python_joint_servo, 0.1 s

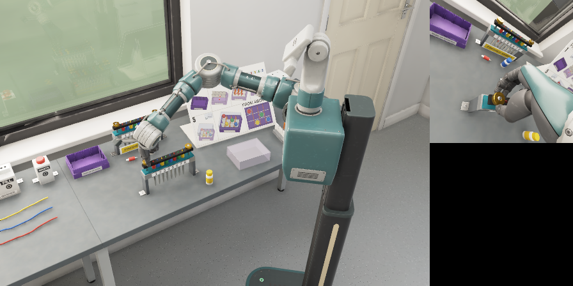R joints 101 11 -117 79 80 -94 135, 603 -49 151, -1 -1 -100, 37 -93 1, 16, tips 7 29 123, 24 61 125, 5 61 125, -10 42 56, -22 42 51. Torso joints 702. Base. Camera 157 1113 1163, 13 -79 -61, -99 -16 1
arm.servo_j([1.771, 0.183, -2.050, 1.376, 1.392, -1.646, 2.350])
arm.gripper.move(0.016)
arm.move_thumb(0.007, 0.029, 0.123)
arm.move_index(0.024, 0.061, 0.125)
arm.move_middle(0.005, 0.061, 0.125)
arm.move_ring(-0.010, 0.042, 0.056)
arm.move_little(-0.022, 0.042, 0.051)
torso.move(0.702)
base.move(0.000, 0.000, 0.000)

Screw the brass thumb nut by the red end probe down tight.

arm.servo_j([1.765, 0.175, -2.046, 1.350, 1.401, -1.655, 2.358])
arm.gripper.move(0.002)
arm.move_thumb(0.025, 0.064, 0.109)
arm.move_index(0.020, 0.044, 0.118)
arm.move_middle(0.005, 0.046, 0.117)
arm.move_ring(-0.011, 0.043, 0.056)
